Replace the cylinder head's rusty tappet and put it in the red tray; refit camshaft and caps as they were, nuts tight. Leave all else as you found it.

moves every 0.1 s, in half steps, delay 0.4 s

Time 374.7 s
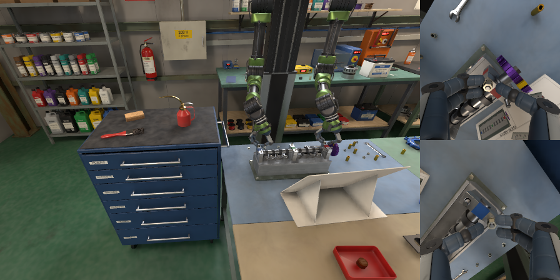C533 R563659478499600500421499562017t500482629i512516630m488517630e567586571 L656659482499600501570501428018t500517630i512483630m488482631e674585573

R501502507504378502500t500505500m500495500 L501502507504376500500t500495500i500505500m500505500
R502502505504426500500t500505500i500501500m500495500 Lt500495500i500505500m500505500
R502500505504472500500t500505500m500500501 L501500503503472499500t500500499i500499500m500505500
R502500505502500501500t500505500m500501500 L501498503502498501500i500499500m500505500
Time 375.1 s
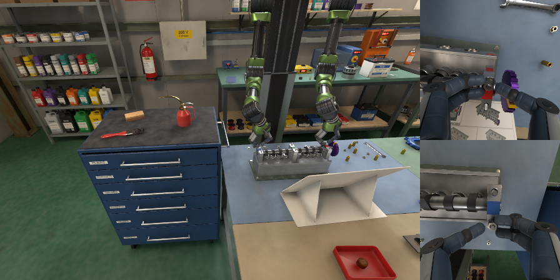C533 R563659478500600498404499470012t500485630i512514630m488514630e564584558 L656659482499600499598501518013t500515630i512486630m488485631e669582560

R503500504501528503500t500501499i500499500m500498499 L501498503502526501500m500505500
R504498502499572502500t500503497i500496499m500495498 L504498502501572503500t500498499i500502499m500501499
R504498500500612500500t500506494i500493497m500492496 L503498499499614502500t500494498i500505498m500503498
R504498500499634497500t500508494i500493497m500491496 L503496499498636499500t500491495i500508496m500504496
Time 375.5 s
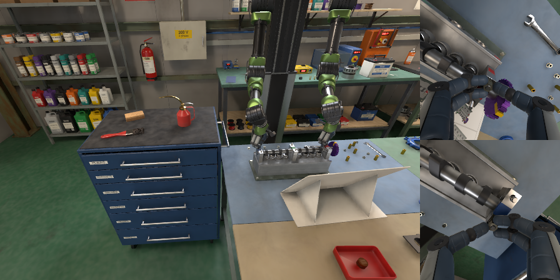C533 R563659479501600500425500434005t500491630i512514630m488512631e564581550 L656660483500600500582500557006t500513630i512488631m488491631e668579552

R504496497499642497500 L501496498498644499500t500491495i500508496m500505497
R502496496500644500500i500493497m500492496 L501496498498646499500t500491495i500509496
R500496496500644500500 L499498497497646501500i500509495
R499498497498644499500t500508495 L499498497497646501500i500510495m500502500
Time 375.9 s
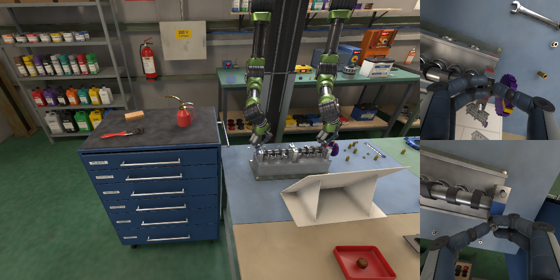C533 R563659478499600500408499462003t500492629i512513630m488512631e564583555 L656660482499600501596501527004t500512629i512488631m488493630e668581556

R498498499496638498500 L498498499497642501500
R497498501496630500500 L497500501495632502500
R496500503497618501500 L498500504495618502500
R498500504496582500500 L501500503495582502500
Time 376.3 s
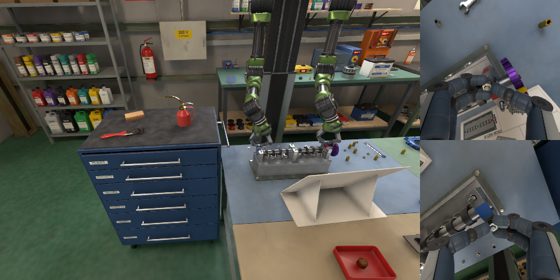C533 R563660477499600501415499553003t500492628i512512630m488511631e566585567 L656660482499600502577502437000t500509628i512488631m488496628e673585569

R498498504496544500500 L501500503497544501500
L502500501497516501500
hold
hold
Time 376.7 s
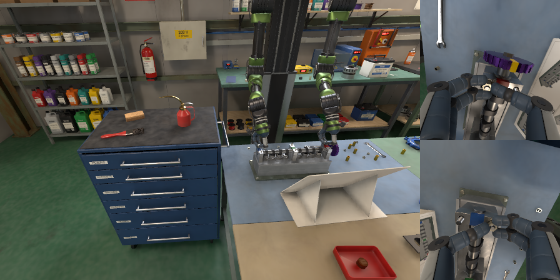C533 R563660477500600501475499597002t500491629i512512630m488510631e569586577 L655660481500600502512502401000t500509628i512488631m488497629e677586579

R502498501499496502500t500507496i500495498m500494497 L504498500499496502500t500493496i500508496m500501500
R504498502499486502500t500503498i500498499m500498499 L505496498499486502500t500497499i500503499
R504496502502456501500t500499500i500501500m500501500 L504496500499456502500t500501500i500499500m500499500
R503496506502424501500t500498500i500502500m500502500 L505496503500422500500t500502500i500498500m500498500
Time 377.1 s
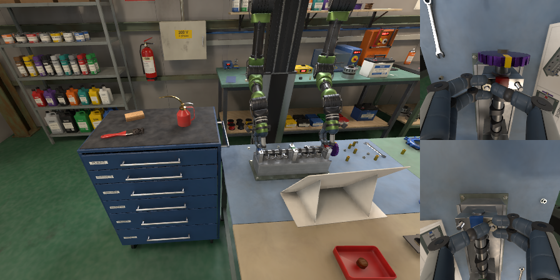C533 R563660477501600500486500599003t500491629i512512630m488510631e569586579 L655660481500600501499501400000t500509628i512488631m488496629e678586580

R503494506500396500500t500497500i500503500m500504500 L504496505502392501500t500504500i500497500m500497500
R503496506498376499500t500496500i500504500m500505500 L504496505500374500500t500504500i500496500m500496500
R502496505498364499500t500495499i500503500 L504496505500362500500t500506500i500495499m500490500
R502496505498358499500t500495500i500501501 L504496505499356497500t500504500i500498499m500489500
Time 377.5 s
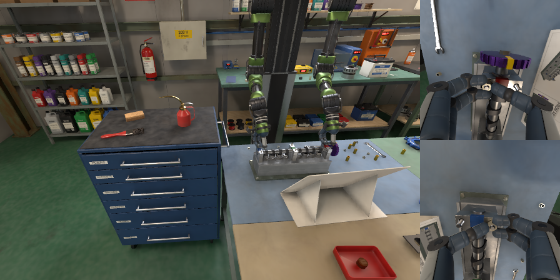C533 R563659477500600500478500598004t500490629i512512630m488510631e569586578 L655660481500600501508501400001t500510629i512487631m488496629e678586580

R502496505500356500500t500497500 L504496505501354498500i500500499m500490500
R502498505500356500500 L502498505501354498500i500502500m500495501
R500498504502356501500t500504501i500495500m500494500 L500500504503354499500t500496501i500505500m500503501
R499500506503356499500i500495500 L500502504503354499500i500505500m500504501
